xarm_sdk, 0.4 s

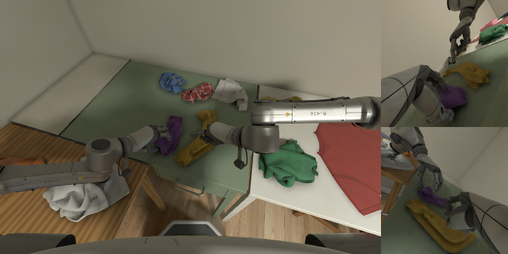R 456 -70 836, 16 19 -97, 61 75 25, 0, tips 27 86 102, 31 119 131, 5 43 70, -11 41 64. L 470 119 813, 30 -32 -90, -61 66 -44, 50, tips 13 -18 134, 25 -84 136, 6 -84 135, -11 -84 131. Base. Head 0 53. Camera 128 0 1390, 59 0 -80, 0 -100 0
right.set_servo_cartesian([455.7, -69.8, 836.3, 165.8, 0.2, 140.9])
right.set_gripper_position(0)
right.move_thumb(27.3, 85.7, 101.7)
right.move_index(31.1, 119.2, 131.3)
right.move_middle(5.4, 42.9, 70.3)
right.move_ring(-11.0, 40.5, 63.7)
left.set_servo_cartesian([470.5, 118.8, 813.4, -154.1, 0.2, -137.1])
left.set_gripper_position(409)
left.move_thumb(13.2, -17.6, 134.2)
left.move_index(24.7, -83.7, 135.6)
left.move_middle(6.4, -83.8, 135.3)
left.move_ring(-11.0, -84.2, 131.0)
base.move(0.0, 0.0, 0.0)
head.move(0.0, 53.3)

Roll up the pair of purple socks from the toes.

right.set_servo_cartesian([455.6, -69.7, 836.3, 165.8, 0.2, 140.9])
right.move_thumb(27.1, 85.3, 102.3)
right.move_index(31.0, 119.1, 131.3)
right.move_middle(5.5, 42.9, 69.0)
right.move_ring(-11.0, 40.6, 63.6)
left.set_servo_cartesian([472.1, 121.5, 833.7, -156.4, 0.0, -133.8])
left.move_thumb(13.2, -17.4, 133.7)
left.move_index(24.8, -84.2, 135.6)
left.move_middle(6.7, -84.6, 135.3)
left.move_ring(-11.0, -84.3, 131.0)
base.move(0.1, 0.0, 0.0)
head.move(0.1, 53.4)
